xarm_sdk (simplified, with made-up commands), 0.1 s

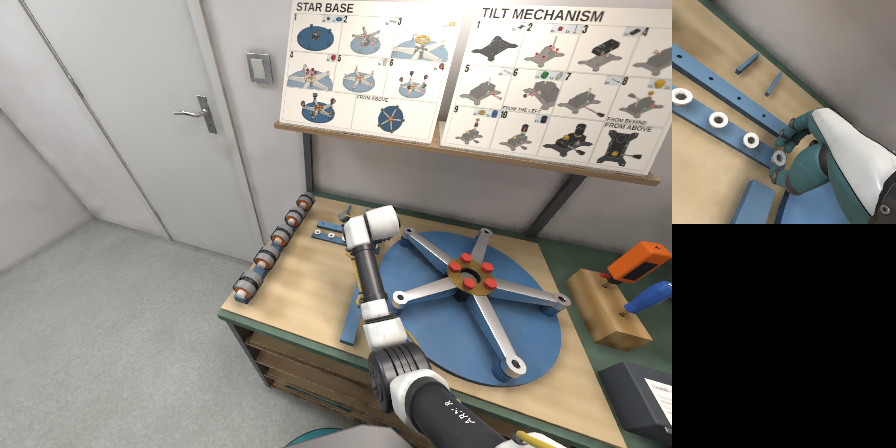R 624 -274 43, 2 -1 -100, 86 -50 3, 27, tips 15 26 124, 24 68 125, 6 68 126, -10 40 66, -22 39 59. Base. Head -13 35. Camera 139 -22 608, 72 -18 -67, -22 -98 3
arm.set_servo_cartesian([623.7, -274.3, 43.1, 178.5, -0.2, 59.9])
arm.set_gripper_position(240)
arm.move_thumb(15.3, 25.7, 124.2)
arm.move_index(23.8, 67.7, 125.2)
arm.move_middle(5.8, 67.8, 125.6)
arm.move_ring(-9.7, 40.1, 65.7)
arm.move_little(-21.7, 39.3, 59.2)
base.move(0.0, 0.0, 0.0)
head.move(-12.7, 35.2)

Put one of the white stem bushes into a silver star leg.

arm.set_servo_cartesian([623.3, -274.6, 38.4, 178.5, -0.2, 59.8])
arm.move_thumb(15.3, 25.7, 124.3)
arm.move_index(23.9, 67.9, 125.2)
arm.move_middle(5.8, 67.9, 125.6)
arm.move_ring(-9.9, 40.2, 65.7)
arm.move_little(-21.4, 39.4, 59.2)
